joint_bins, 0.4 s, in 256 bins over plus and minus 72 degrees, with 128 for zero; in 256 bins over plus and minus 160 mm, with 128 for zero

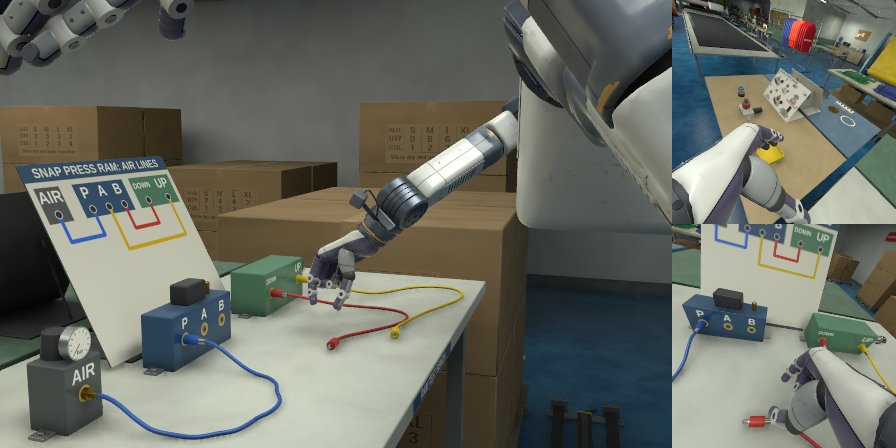R joints 63 75 -99 115 21 -36 105, 495 -307 78, 11 36 -93, 95 -32 -1, 24, tips 15 20 124, 15 74 126, 7 43 74, -10 41 66, -22 39 60. L joints -37 55 91 141 71 -99 97, 320 492 445, 69 -26 -68, -27 -96 9, 96, tips 15 12 123, 21 -106 124, 4 -106 125, -13 -107 122, -28 -104 102. Torso joints 814. Base. Camera 59 804 387, 35 -93 -14, -94 -35 0

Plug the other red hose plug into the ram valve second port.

131 128 119 124 139 149 99 64 128 128 128 128 128 128 128 128 128 128 128 128 128 128 128 128 128 128 128 128 128 128 255 128 128 128 128 128 128 128 128 128 128 128 128 128 128 128 128 128 128 128
